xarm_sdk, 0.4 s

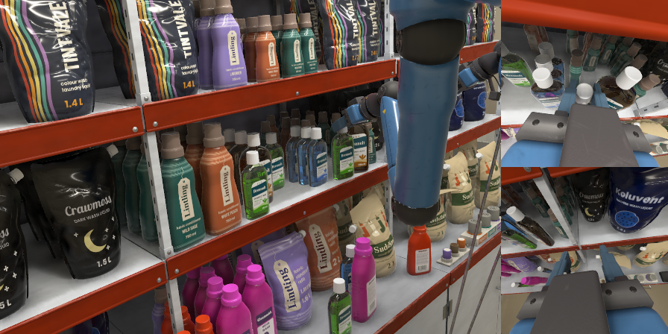R 546 -209 569, 72 35 -60, 44 -90 0, 57. L 577 129 521, 86 21 -46, 23 -97 0, 31. Base. Camera -627 782 810, 92 -27 -28, -31 -95 -8
right.set_servo_cartesian([546.3, -209.2, 568.9, 179.8, -52.9, 26.5])
right.set_gripper_position(512)
left.set_servo_cartesian([576.9, 129.5, 521.2, -179.6, -62.4, 13.0])
left.set_gripper_position(277)
base.move(0.0, 0.0, 0.0)

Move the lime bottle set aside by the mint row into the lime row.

right.set_servo_cartesian([545.9, -209.4, 569.0, 179.8, -53.0, 26.5])
left.set_servo_cartesian([576.2, 129.7, 526.9, -179.7, -62.5, 13.1])
left.set_gripper_position(187)
base.move(0.2, -0.1, 0.0)
